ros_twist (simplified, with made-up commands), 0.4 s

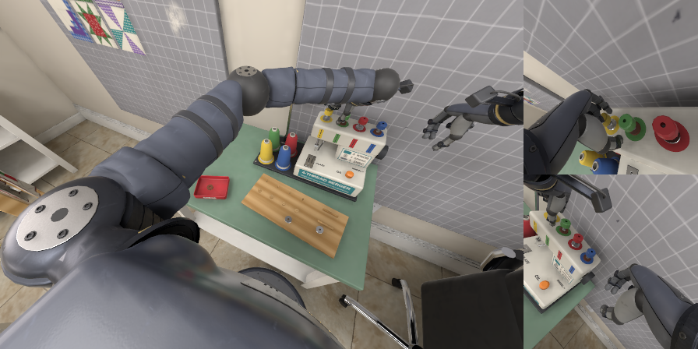R 666 -181 286, -1 0 -100, 91 40 -1, 28, tips 15 25 125, 24 68 125, 6 68 125, -10 40 66, -21 39 60. L 712 94 240, 13 12 -98, -73 -66 -18, 30, tips 15 -16 124, 15 -78 125, 6 -43 74, -10 -40 66, -21 -39 59. Base. Head 32 54. Camera 112 37 624, 50 30 -81, 52 -85 0

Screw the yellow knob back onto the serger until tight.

right_twist: {linear: {x: 0.000, y: 0.000, z: 0.000}, angular: {x: 0.00, y: 0.00, z: 0.00}}
right_gripper: {position: 0.028}
right_thumb: {thumb_x: 0.000, thumb_y: 0.000, thumb_z: 0.000}
right_index: {index_x: 0.000, index_y: 0.000, index_z: 0.000}
right_middle: {middle_x: 0.000, middle_y: 0.000, middle_z: 0.000}
right_ring: {ring_x: 0.000, ring_y: 0.000, ring_z: 0.000}
right_little: {little_x: 0.000, little_y: 0.000, little_z: 0.000}
left_twist: {linear: {x: 0.005, y: 0.061, z: 0.010}, angular: {x: -0.26, y: 0.30, z: 0.01}}
left_gripper: {position: 0.030}
left_thumb: {thumb_x: 0.000, thumb_y: 0.000, thumb_z: 0.000}
left_index: {index_x: -0.003, index_y: -0.005, index_z: 0.000}
left_middle: {middle_x: 0.000, middle_y: 0.000, middle_z: 0.000}
left_ring: {ring_x: 0.000, ring_y: 0.000, ring_z: 0.000}
left_little: {little_x: 0.000, little_y: 0.000, little_z: 0.000}
cmd_vel: {linear: {x: 0.000, y: 0.000}, angular: {z: 0.000}}
head: {pan: 0.00, tilt: 0.00}
